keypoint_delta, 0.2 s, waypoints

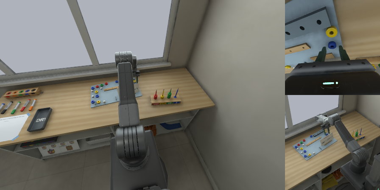R -79 726 784, 4 91 -42, 100 0 9, 42. Base. Head -11 49. Camera 764, 0 76 66, 100 0 0

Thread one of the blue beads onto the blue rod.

R500510500500501500500501500 B500500500
